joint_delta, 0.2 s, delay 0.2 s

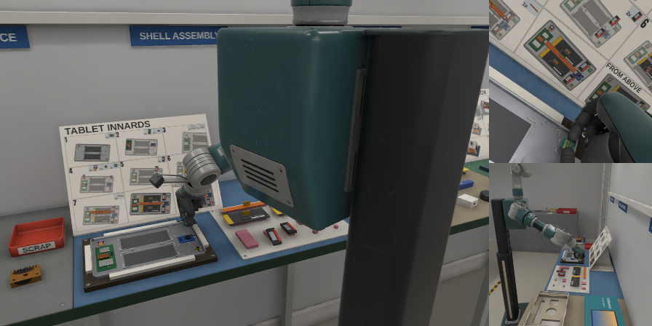R joints 64 32 -100 103 24 -76 103, 520 -45 21, 0 3 -100, 97 -26 -1, 3, tips 18 33 107, 19 56 107, 6 44 66, -10 42 59, -22 40 53. Torso joints 760. Base. Camera -290 382 530, 74 -57 -35, -61 -79 0

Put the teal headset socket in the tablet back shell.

R490527508504500566490498t500504498i501497498m500500500r500500500l500500500 B500500500
